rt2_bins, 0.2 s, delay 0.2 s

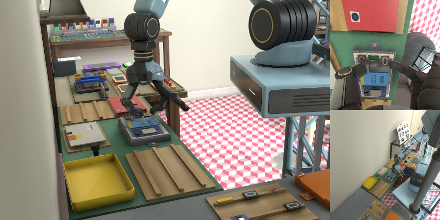R 444 -124 31, 0 0 -100, -97 -24 0, 20, tips 0 -22 158, 30 124 157, 0 21 161, -30 125 157. Base. Camera 428 1025 442, -4 -94 -33, -100 5 -4

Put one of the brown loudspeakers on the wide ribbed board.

0 128 128 128 128 128 128 234 128 132 128 128 128 128 128 123 128 128 128 128 128 128 128
